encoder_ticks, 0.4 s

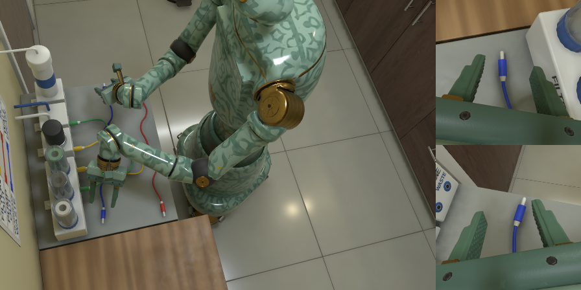R joints 32 -9 -39 83 22 -152 -28, 494 -126 81, 32 -67 -67, -91 -42 -2, 56. L joints 44 13 -36 80 37 -134 -45, 575 282 81, 28 61 -74, 91 -42 0, 56. Torso joints 341. Base. Camera 565 769 1511, -25 -37 -89, -95 27 15
2415,1942,1603,2997,2297,315,1725,56,2549,2198,1640,2958,2473,525,1541,56,341,0,0,2048

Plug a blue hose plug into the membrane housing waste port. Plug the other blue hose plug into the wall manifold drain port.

2411,2003,1564,2964,2301,407,1727,40,2555,2226,1583,2883,2441,656,1521,35,341,0,0,2048
